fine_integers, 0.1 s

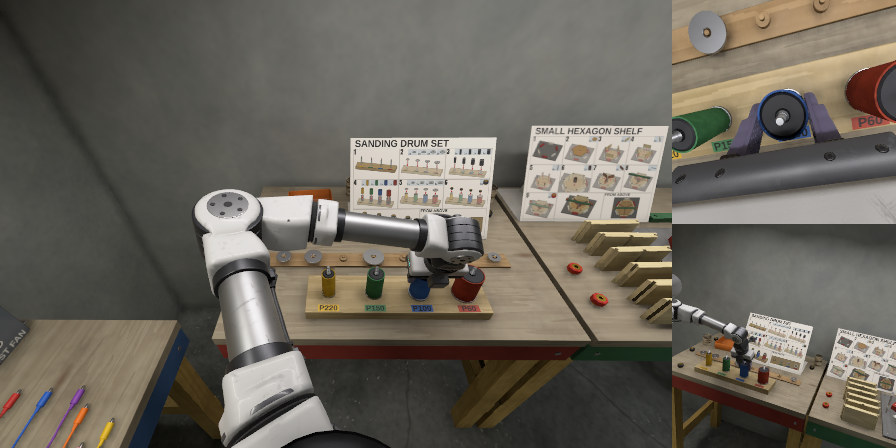R 686 -203 88, 39 1 -92, 0 -100 -1, 46. Base. Head 0 41. Camera 254 0 634, 75 0 -66, 0 -100 0
68642,-20310,8848,-30730,12,-6180,4606,0,0,0,-6,7199

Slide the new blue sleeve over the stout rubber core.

68641,-20304,8645,-30736,13,-6179,4436,12,0,-1,-17,7201
